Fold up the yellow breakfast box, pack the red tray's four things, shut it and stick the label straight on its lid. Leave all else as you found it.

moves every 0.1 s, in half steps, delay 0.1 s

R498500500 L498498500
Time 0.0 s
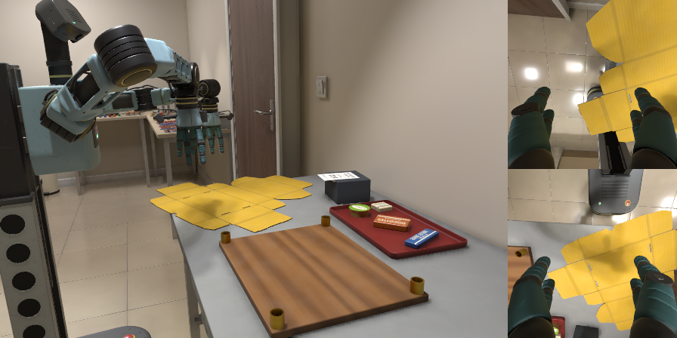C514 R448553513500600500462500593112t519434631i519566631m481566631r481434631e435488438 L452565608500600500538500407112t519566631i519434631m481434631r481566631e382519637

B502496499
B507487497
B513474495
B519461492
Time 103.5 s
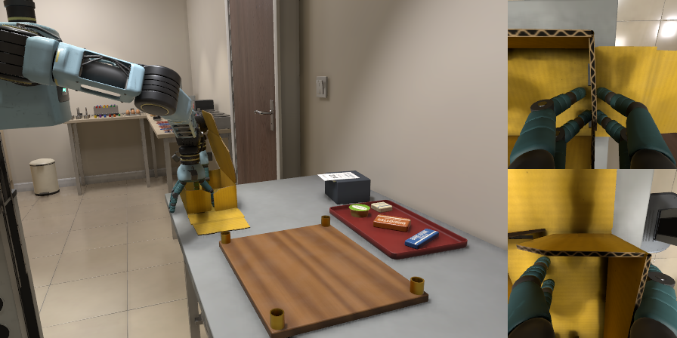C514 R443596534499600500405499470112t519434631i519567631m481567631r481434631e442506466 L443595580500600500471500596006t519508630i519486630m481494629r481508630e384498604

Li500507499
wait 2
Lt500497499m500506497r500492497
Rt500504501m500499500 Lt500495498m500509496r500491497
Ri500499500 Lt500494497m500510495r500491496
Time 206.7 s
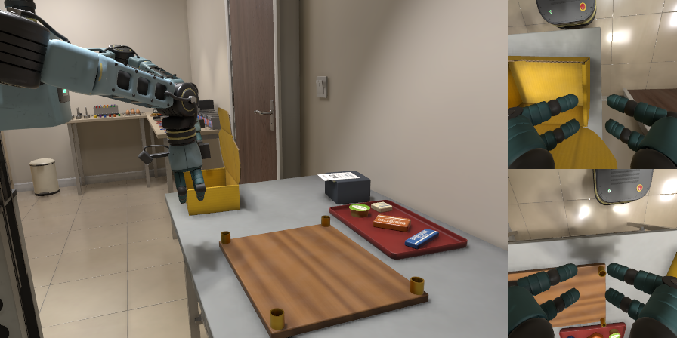C514 R459565447504599509474492596032t519476609i519524609m481524609r481476609e413488383 L439566583508600495475507597031t519524609i519476609m481476609r481524609e371481615

hold
hold
hold
hold
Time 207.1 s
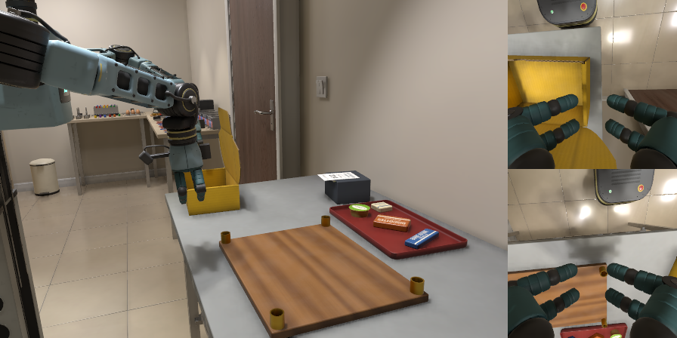C514 R459565447504600509474493596032t519476609i519524609m481524609r481476609e413488383 L439566583509600495475507596031t519524609i519476609m481476609r481524609e371481615

R498498502 L498500502
hold
R498498502
hold
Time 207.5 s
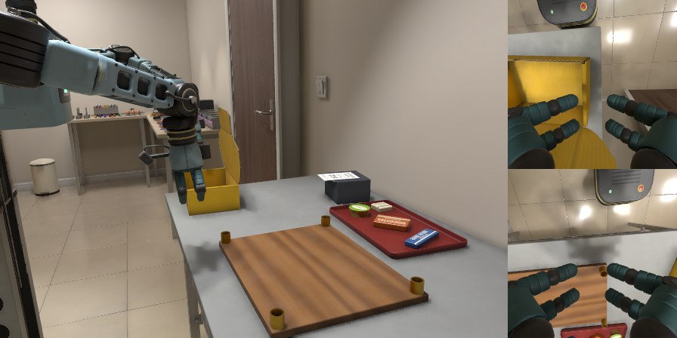C514 R459565447504600509474493596032t519476609i519524609m481524609r481476609e413488383 L439567583508600495475507596031t519524609i519476609m481476609r481524609e371481615

hold
Li500499501m500500501
Lt500505507i500495507m500495507r500505507
Lt500517518i500482518m500482518r500518518
Lt500531521i500468521m500467521r500532521
Lt500534515i500467516m500467516r500532516
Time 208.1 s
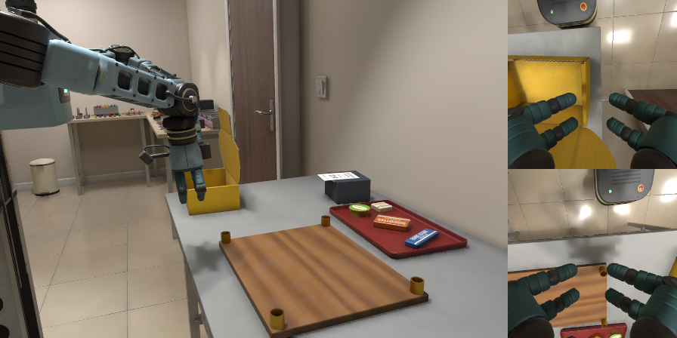C514 R459565447504600509474493596032t519476609i519524609m481524609r481476609e413488383 L439567583508600495475507596052t519535622i519466620m481466621r481534621e371481615

Lt500522505i500473506m500473506r500526506
Lt500512500
hold
Li500498500
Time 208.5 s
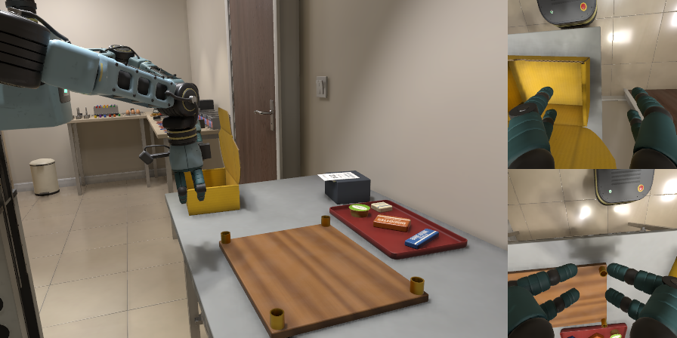C514 R459565447504600509474493596032t519476609i519524609m481524609r481476609e413488383 L439567583508600495475507596112t519564631i519435631m481435631r481564631e371481615

Rt500500501m500500501 Lr500501500
Rt500495507i500505507m500505507r500495507
Rt500483518i500518518m500518518r500482518
Rt500470520i500532521m500533521r500468521
Rt500467515i500532516m500533516r500468516
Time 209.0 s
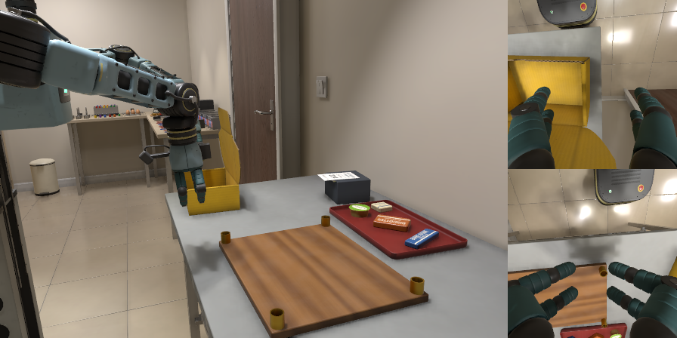C514 R459565447504600509474493596053t519465622i519534621m481534621r481466621e413488383 L439567583509600495475507596112t519566631i519434631m481433631r481566631e371481615

Rt500478506i500526506m500527506r500474506
Rt500488501
Rt500495499
hold
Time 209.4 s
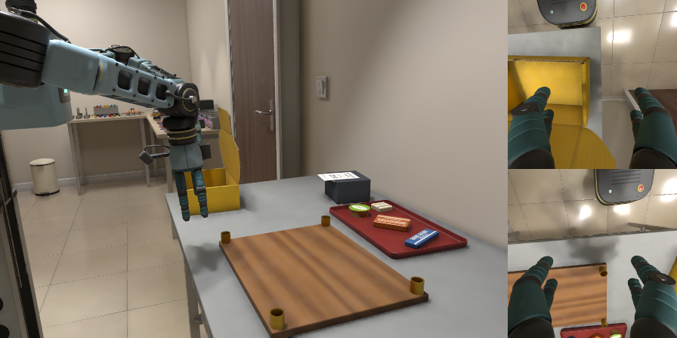C514 R459565447504600509474493596112t519436632i519564631m481565631r481435631e413488383 L439567583508600495475507596112t519566631i519434631m481433631r481566631e371481615

hold
B504497507
B510492519
L500500502 B518486534
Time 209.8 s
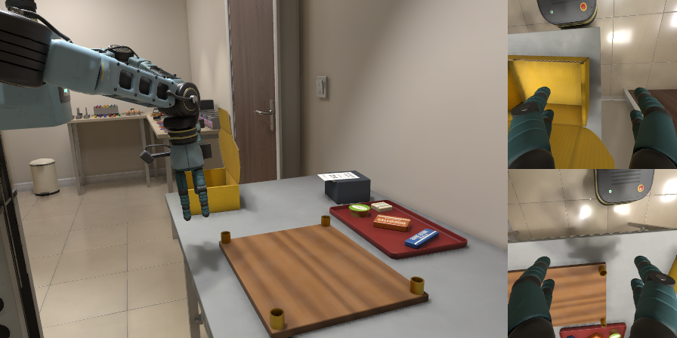C514 R462564449505600509472493596112t519434631i519566631m481566631r481434631e417488384 L439566584509599495472507596112t519566631i519434631m481433631r481566631e370481615

B525480547
B532476558
B537472567
B541470573
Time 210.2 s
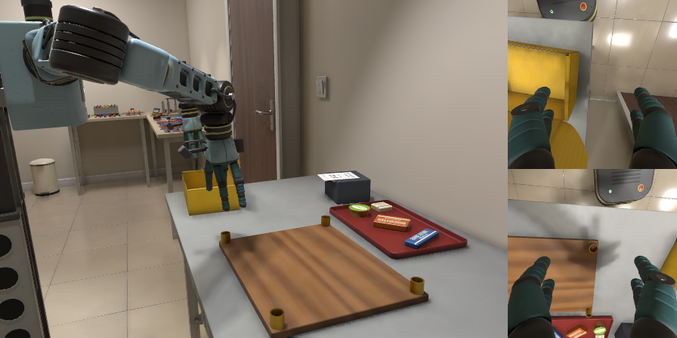C514 R483565464503600509457493590112t519434631i519566631m481566631r481434631e449488394 L439567594509600497458507590112t519566631i519434631m481433631r481566631e365481613

B543469578
B543469579
B542469577
B540471572
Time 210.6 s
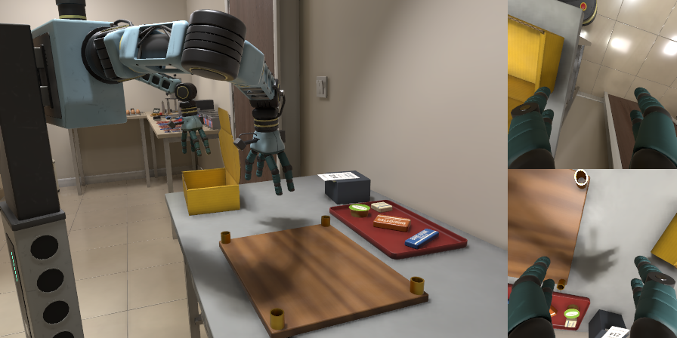C514 R507565491500600510438493578112t519434631i519566631m481566631r481434631e489488414 L435567608510600499439507579112t519566631i519434631m481433631r481566631e359481610

B536474565
B531477556
B524481545
B517487532
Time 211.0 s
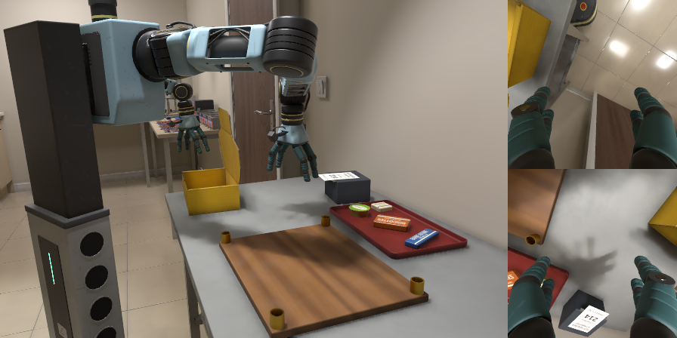C514 R521565515499600509426493567112t519434631i519566631m481566631r481434631e516488436 L431567618510600500426507567112t519566631i519434631m481433631r481566631e355481607

B509493517
hold
hold
hold
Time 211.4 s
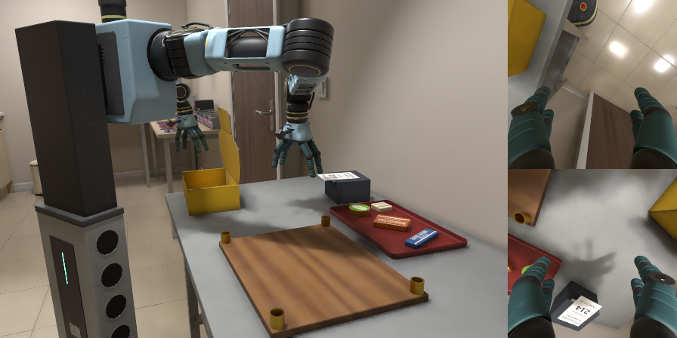C514 R523565519499600510424493564112t519434631i519566631m481566631r481434631e520488440 L429566620510599501425507565112t519566631i519434631m481433631r481566631e354481607

hold
hold
R544506467497502496500t500506500i500493500m500493500r500506500
R586512431496506493500t500513500i500487500m500487500r500512500
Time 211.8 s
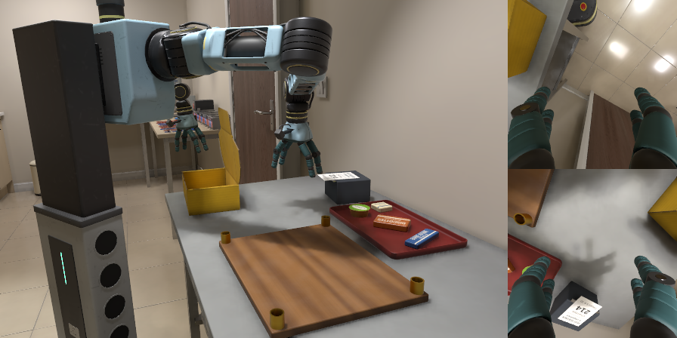C514 R524565518499600509424493565112t519435631i519565631m481565631r481435631e520488440 L430567620510600501425507565112t519566631i519434631m481433631r481566631e355481607

R623516402496508491500t500512500i500488500m500488500r500512500
R639518388496510489500t500512500i500488500m500488500r500511500
R644520383494510489500t500512500i500488500m500488500r500511500
R646520385494510489500t500512500i500488500m500488500r500511500
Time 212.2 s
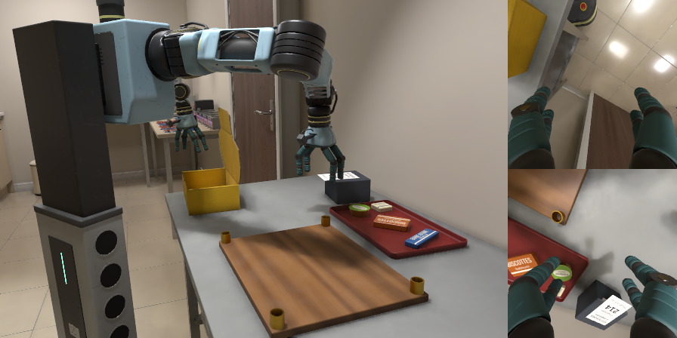C514 R544568503504600508427498568081t519452631i519549631m481550631r481449631e515490431 L429566619510600501425507565112t519566631i519434631m481433631r481566631e354481607

R646520385493510487500t500512500i500488500m500488500r500511500e487506484
R646520385493508487500t500511500i500488500m500488500r500511500e495506495
R646520383493508487500t500505500i500495500m500495500r500511500e506504507
R646520383493510487500t500504500i500495500m500495500r500504500
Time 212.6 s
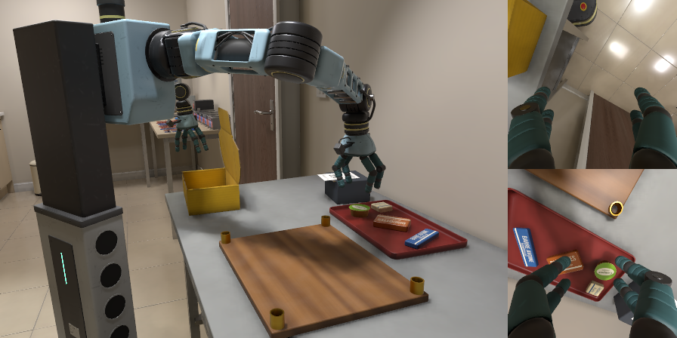C514 R566571486509599504430503571056t519465631i519537631m481537631r481462631e513491429 L429567620510600501425507565112t519566631i519434631m481433631r481566631e355481607

R648518382491510487500i500497500m500496500r500504500
R642522387493510487500t500504499i500494499m500494499r500504499
R618538409493508487500t500501500i500498500m500498500r500502500
R588552431r500501500
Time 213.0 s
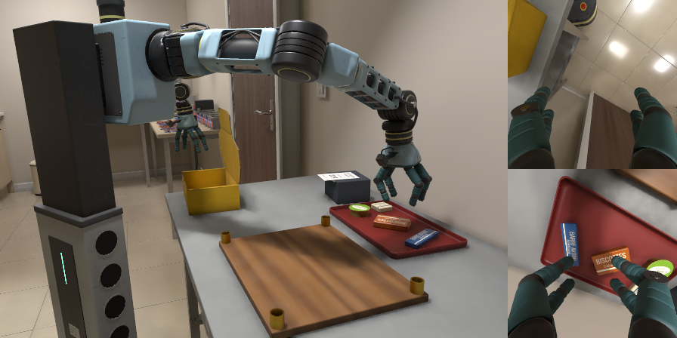C514 R588575469514599501434508574049t519468631i519533631m481533631r481466631e518490436 L430567620510600501425507565112t519566631i519434631m481433631r481566631e355481607

R553544459t500499500
hold
hold
R502502498
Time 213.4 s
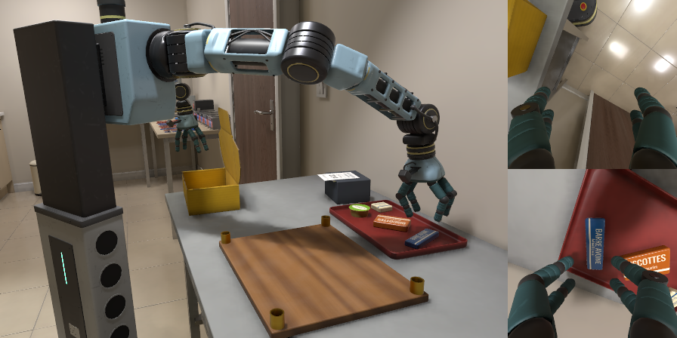C514 R595581464516599499435511575050t519467631i519533631m481534631r481466631e521490442 L430567620510600501425507565112t519566631i519434631m481433631r481566631e354481607

hold
hold
R495528497500502498500m500499500r500501500
R491554496
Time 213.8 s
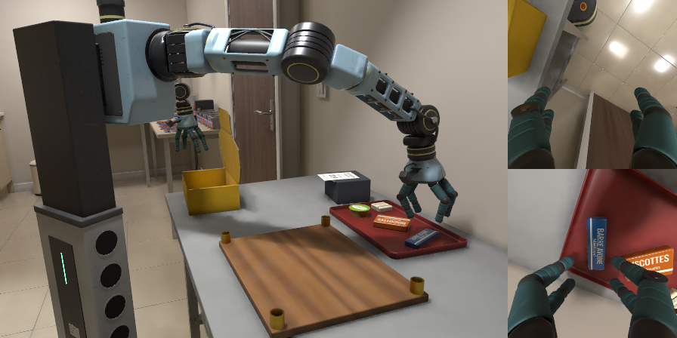C514 R595582463517599499435512575050t519467631i519534631m481534631r481466631e522490443 L429567620510600501425507565112t519566631i519434631m481433631r481566631e354481607

R491566496e511528533
R493562497
R495546497
R496532499
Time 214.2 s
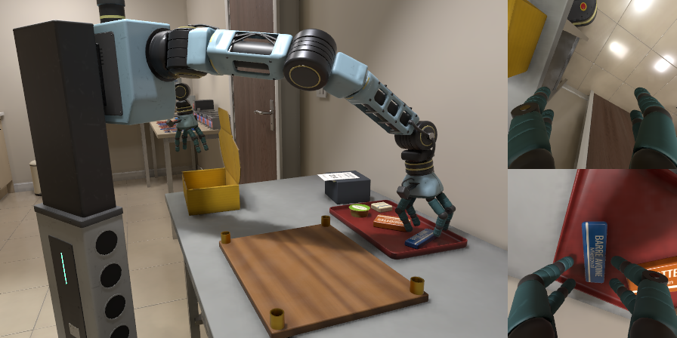C514 R594592463517598499436512575050t519467631i519534631m481533631r481467631e523494447 L430567620510600501425507565112t519566631i519434631m481433631r481566631e354481607

R496518499
hold
hold
hold
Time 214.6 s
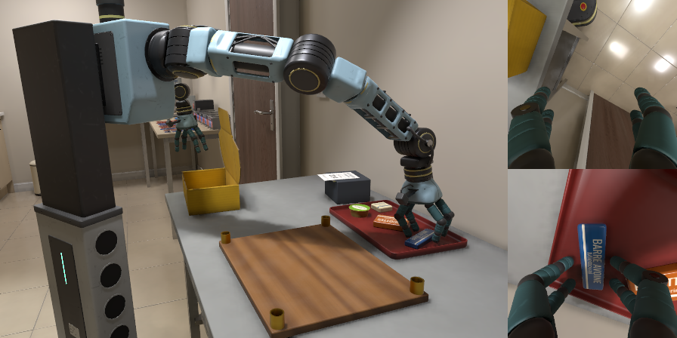C514 R594594463517599499436512576049t519467631i519532630m481533631r481467631e523495449 L429567620510599501425507565112t519566631i519434631m481433631r481566631e355481607

hold
Rt500505500i500496501m500495500r500505500
hold
Rt500505500m500495500r500505500
Rt500505501i500496501m500495500r500505500
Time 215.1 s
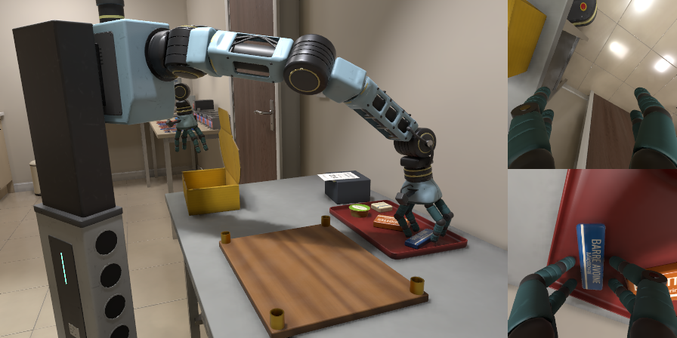C514 R594594464517599499436511576043t519471631i519530631m481530631r481470631e523495449 L429567620510600501425507565112t519566631i519434631m481433631r481566631e355481607

Rt500505500i500495500m500495500r500505500
Rt500505500m500494500r500506500
Rt500506500i500501500m500494500r500506500
Rt500505500i500501500m500494500r500506500
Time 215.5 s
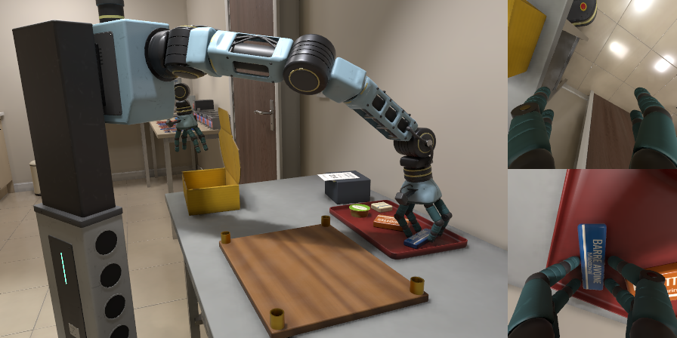C514 R594594463517599499436511576036t519476631i519529631m481524631r481476631e523495449 L429567620510600501425507565112t519566631i519434631m481433631r481566631e355481607

Rt500499500m500499500r500506500
Rt500502499i500495500m500494498r500504499
Rt500505498i500490499m500489497r500508497
Ri500491499m500490497r500508497
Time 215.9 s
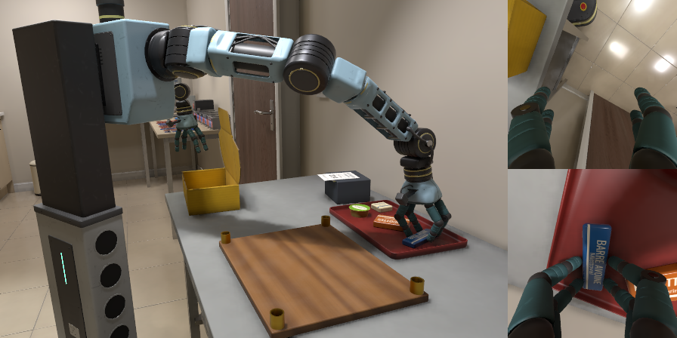C514 R594594463517599499436512576031t519479631i519527630m481523631r481479631e523495449 L429567620510600501425507565112t519566631i519434631m481433631r481566631e355481607

Rt500505499m500489497r500509497
Rt500505498i500493499m500488496r500509497
Rt500506498i500492499m500487496r500510497
Rt500507498i500491498m500486495r500510497
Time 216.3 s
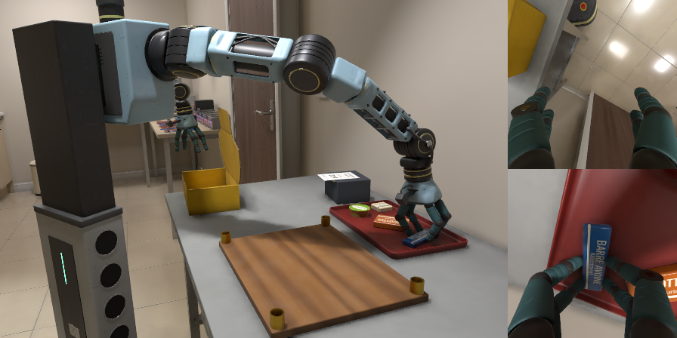C514 R594594463518598499436512576029t519480630i519525630m481522631r481483629e523495449 L429567620510600501425507565112t519566631i519434631m481433631r481566631e355481607

R500500498i500491498r500507498
R500490498
R500472498
R498442498
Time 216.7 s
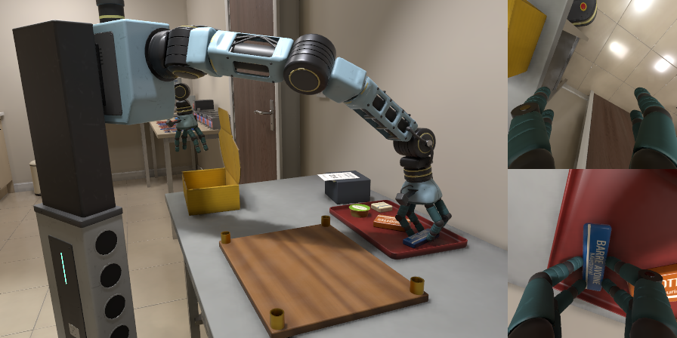C514 R594593463518598499436512575028t519480630i519524630m481520630r481483630e523495448 L430567620510600501425507565112t519566631i519434631m481433631r481566631e355481607

R496416499
R496426499t500506499i500492498m500491498r500509497
R495452497t500504499i500494499r500507498
Rt500500503i500501503m500504505r500497504
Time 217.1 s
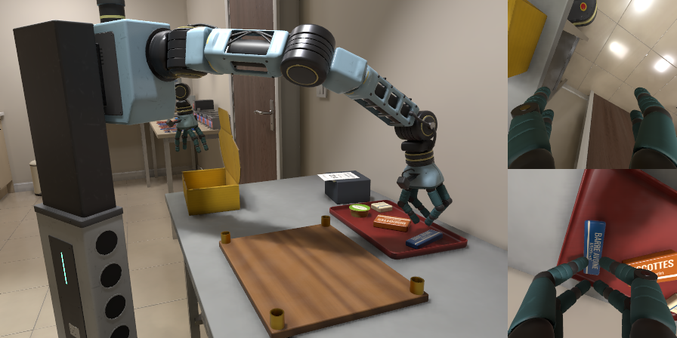C514 R594582463518598499436512576009t519489628i519515628m481507627r481492627e521491441 L429566620510600501425507565112t519566631i519434631m481433631r481566631e354481607

Ri500502503m500504504r500496504
Rt500500503i500501503m500502504r500498504
R498496500t500504500i500498501m500498501r500502501
Rt500506500i500496501m500496501r500504501
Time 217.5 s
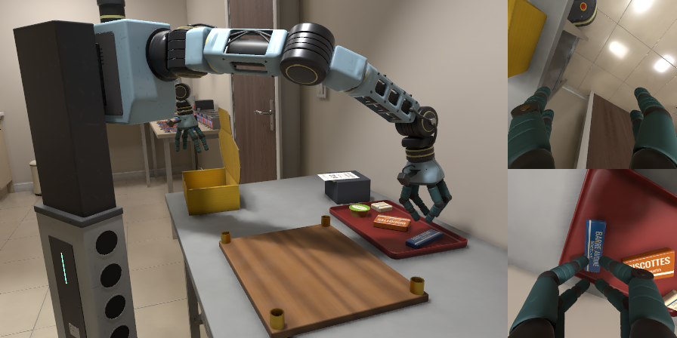C514 R594582463517598499436512576010t519489631i519516631m481510631r481489631e521491441 L430567620510600501425507565112t519566631i519434631m481433631r481566631e355481607

Rt500506500i500495500m500495500r500505500
Rt500505500i500495500m500495500r500505500
Ri500494500
R496496499i500495500 L496498499
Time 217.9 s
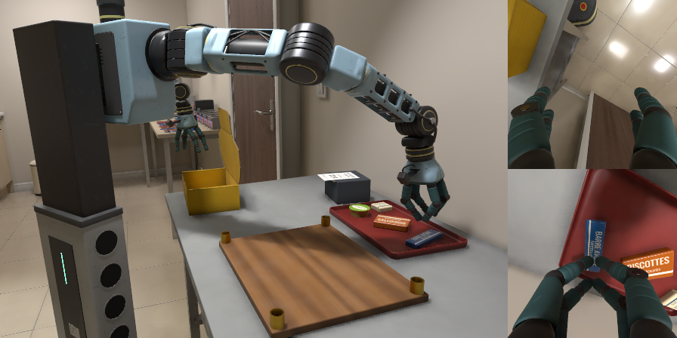C514 R594582463517598499436512576000t519495631i519510631m481507632r481493632e521491441 L429567620510600501425507565112t519566631i519434631m481433631r481566631e355481607

R494496499i500495500 L493498497
Rt500502499i500497499m500496498r500504498
R494496499t500504498i500495497m500493497r500507497
hold
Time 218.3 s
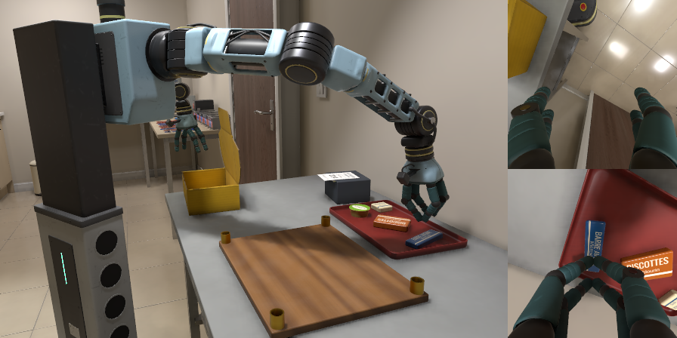C514 R594582463517598499436512575000t519495631i519508632m481506632r481494632e520491440 L429566619510600501425507565112t519566631i519434631m481433631r481566631e354481607

Rm500493497r500507497
Ri500495498
hold
hold
Rm500494497r500506497
R496496499i500495498
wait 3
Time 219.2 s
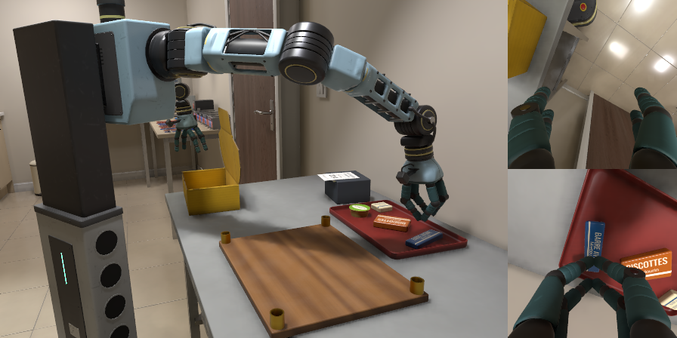C514 R593581463517598499436512576000t519496631i519509631m481506631r481494631e520490440 L429566619510600501425507565112t519566631i519434631m481433631r481566631e354481607

R496500499500502502500t500501499i500497498m500496498r500504498
R496500499501502504500t500492501i500505500m500505500r500495500
R496502499502502508500t500479501i500517501m500519501r500481501
R497502496500502508500t500475500i500523500m500526500r500474500
R497504496500502508500t500480499i500519500
